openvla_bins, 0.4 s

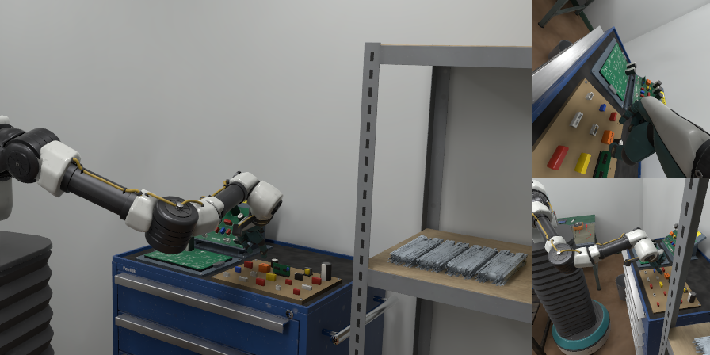R -27 203 1825, 30 81 51, -71 -17 69, 24, tips 15 20 124, 15 74 125, 7 43 74, -10 40 66, -21 39 59. Base. Camera 590, 3 -98 -18

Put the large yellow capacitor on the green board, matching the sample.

154 153 105 133 100 120 64 128 128 128 128 128 128 128 128 128 128 128 128 128 128 128 128 128 128
